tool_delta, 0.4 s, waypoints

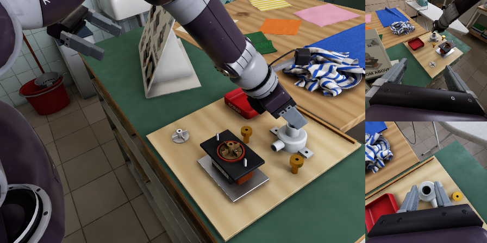R 195 413 462, 61 79 9, 14 0 -99, 42. L -213 246 605, 82 56 -14, -23 8 -97, 94. Base. Camera 1393, -9 65 76, 99 14 0

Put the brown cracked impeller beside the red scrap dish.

R421538377500500500500 L500500499500500500500 B500500500
